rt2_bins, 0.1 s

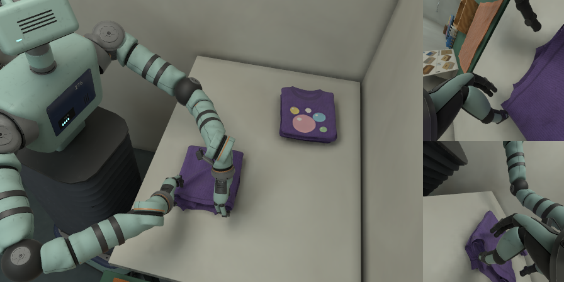R 466 -41 56, 13 33 -93, -27 92 29, 45, tips 12 11 104, 18 68 106, 3 68 105. L 615 -2 60, 19 27 -94, -27 94 21, 43, tips 13 -12 104, 18 -67 105, 3 -67 105. Base. Camera 803 -487 1018, -27 55 -79, 90 44 0

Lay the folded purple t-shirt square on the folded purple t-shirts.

0 128 129 126 127 127 127 87 128 127 128 128 129 128 128 129 128 128 129 125 128 128 128 105 128 128 128 128 128 128 128 128 128 128 128 128
